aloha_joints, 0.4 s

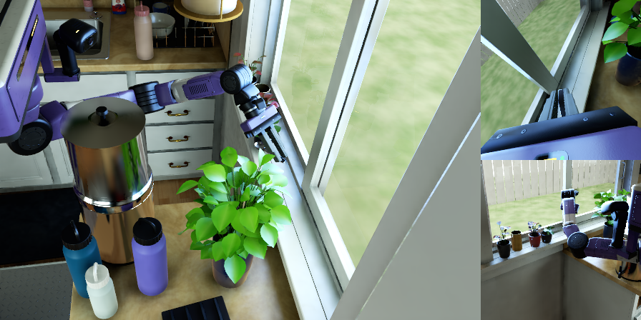R joints -32 80 55 79 100 75 -157, 1026 -120 141, 47 -56 -69, -84 -52 -15, 15. Torso joints 396. Camera 659 -981 982, 20 70 -69, 98 -19 9
[-0.566, 1.398, 0.967, 1.371, 1.742, 1.314, -2.737, 0.14, 0.396]

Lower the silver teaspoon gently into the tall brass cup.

[-0.752, 1.297, 0.893, 1.565, 1.837, 1.156, -2.786, 0.07, 0.396]
